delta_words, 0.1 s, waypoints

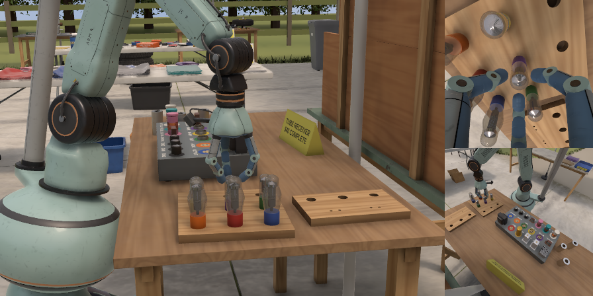R 11 361 1133, -1 100 0, 73 1 68, 35, tips 0 -25 147, 22 13 146, -23 13 146. Base. Camera 459, 0 26 97, 100 2 0

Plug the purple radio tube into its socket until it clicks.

R down 18 tipaway 0 close 11t500507498i492496498m508496498 B500500500
